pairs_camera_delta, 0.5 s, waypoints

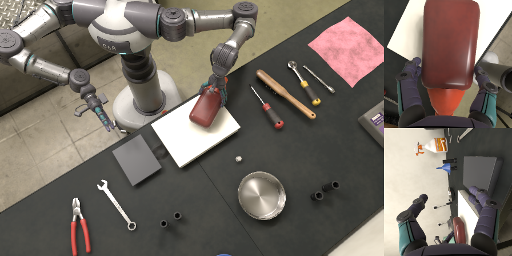R -262 -8 898, 56 83 -9, -11 18 98, 60, tips 0 -36 96, 8 35 97, -8 35 97. L 67 -102 971, -18 63 75, -88 -45 17, 77, tips 0 45 97, 8 -43 98, -8 -44 97. Camera 965, 0 -35 -94

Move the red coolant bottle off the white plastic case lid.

R: position x=+0 y=+0 z=+0 thumb thumb_x=+0 thumb_y=-2 thumb_z=+0 index index_x=+0 index_y=+0 index_z=+0 middle middle_x=+0 middle_y=+0 middle_z=+0 | L: position x=+26 y=-7 z=-16 rotation rx=+0.1 ry=-5.2 rz=-14.1 grip=-15 thumb thumb_x=+0 thumb_y=-44 thumb_z=-5 index index_x=+0 index_y=+39 index_z=-3 middle middle_x=+0 middle_y=+38 middle_z=-2
